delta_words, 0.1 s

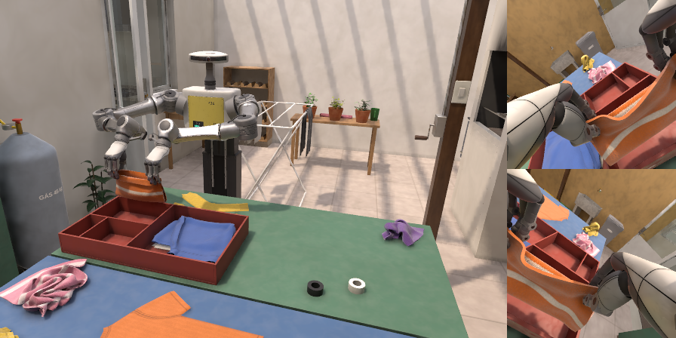R -586 575 1470, -1 100 -5, -29 -5 -96, 5, tips 17 39 134, 20 60 135, 6 60 136, -12 54 132. L -416 575 1418, -1 100 -5, 29 5 95, 3, tips 17 -39 134, 23 -58 136, 5 -60 137, -12 -52 132. Base. Camera 1595, 1 34 94, 100 -2 0

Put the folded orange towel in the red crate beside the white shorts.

R left 2 down 16 near 2 tipaway 0 close 5t504531486i502479491m500489495r500498499 L down 17 near 2 tipaway 0 close 3t504466484i498520491m500514493r500500500 B500500500
